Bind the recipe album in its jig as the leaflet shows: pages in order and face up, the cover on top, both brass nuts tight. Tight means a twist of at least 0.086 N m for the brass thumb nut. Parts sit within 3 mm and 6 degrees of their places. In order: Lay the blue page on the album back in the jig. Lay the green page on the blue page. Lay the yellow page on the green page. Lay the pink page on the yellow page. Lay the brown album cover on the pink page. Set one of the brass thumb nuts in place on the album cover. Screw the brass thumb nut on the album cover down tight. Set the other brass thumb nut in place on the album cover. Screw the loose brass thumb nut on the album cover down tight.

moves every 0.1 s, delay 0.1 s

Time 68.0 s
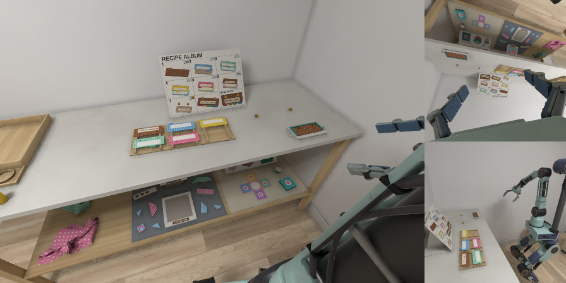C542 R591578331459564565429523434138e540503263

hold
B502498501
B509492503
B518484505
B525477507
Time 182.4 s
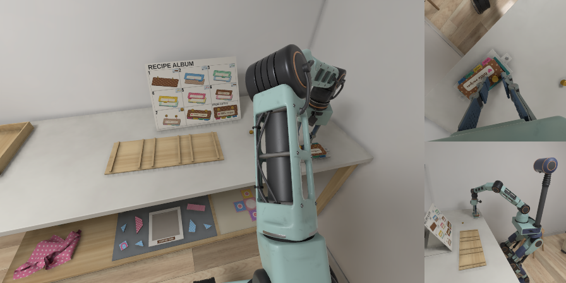C542 R591633392500600500403500524034e531539333

R489479506501484497500
R484481509501472494503
R483488509500460491500
R485494508499454490505
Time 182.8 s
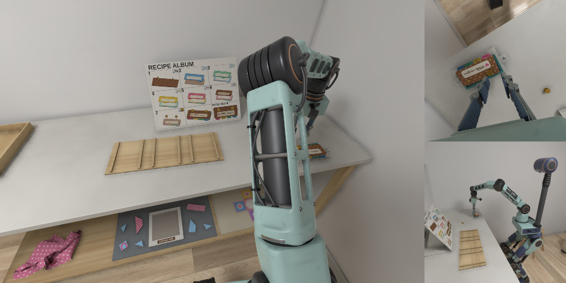C542 R586625395506600502400506493035e527535330

R487496508498452489500
R488497507497452489500
R488498507495452489500
R488498507494452488503
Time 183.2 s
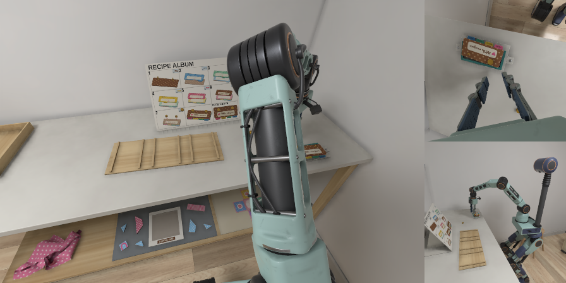C542 R581624398518598506426518435039e521529324

R488498507493452487500
R488498507491452487500
R488498507489453487500
R488499507488454487503
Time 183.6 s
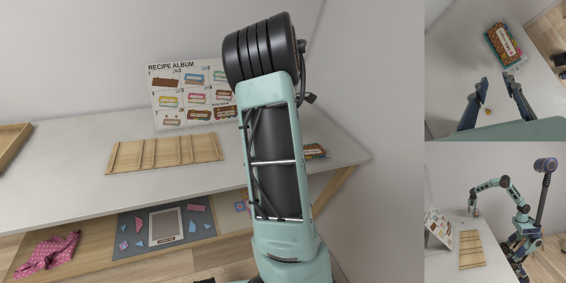C542 R576623401529595513492516402042e518525319

R488499506488454486500
R488499507487454486500
R487499507485455486500
R488500507484455485503
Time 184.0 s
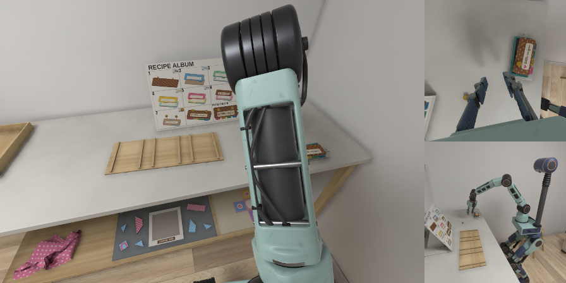C542 R570622405539590520565488425045e517522315

R488500507483455485500
R487501507482456485500
R488502507482456485500
R488502506482457485500
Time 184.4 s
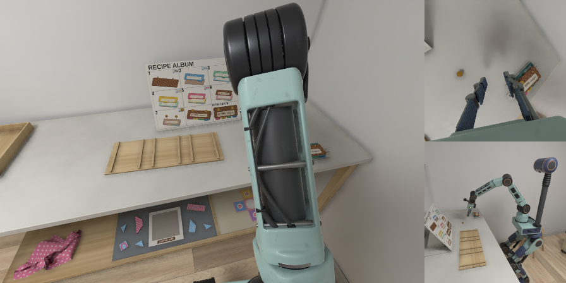C542 R564622408544586524590457488048e517521314

R488502506481457485500
R487502507480457485500
R488503507479457485500
R488503507479458485500
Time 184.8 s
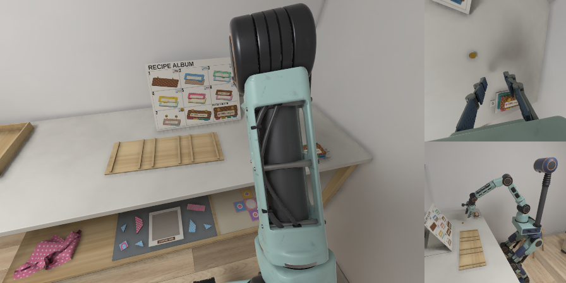C542 R560623410546584528569446548048e519521314

R488504507479458484500
R488504507479458484500
R487505507479458485500
R487506507479459485500
